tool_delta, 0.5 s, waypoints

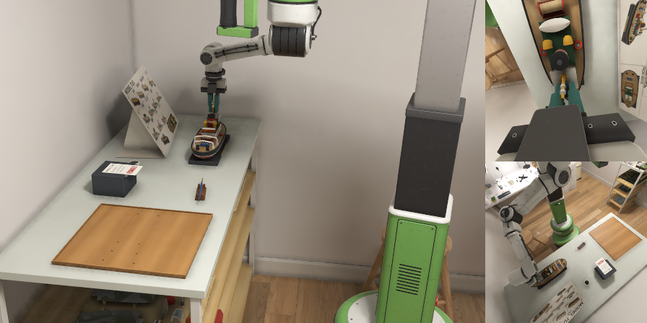R -102 704 2207, 0 100 0, -99 0 13, 13. Base. Camera 1692, 1 39 92, 100 -2 0

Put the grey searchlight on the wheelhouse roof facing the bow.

R501499501500500500497 B500500500
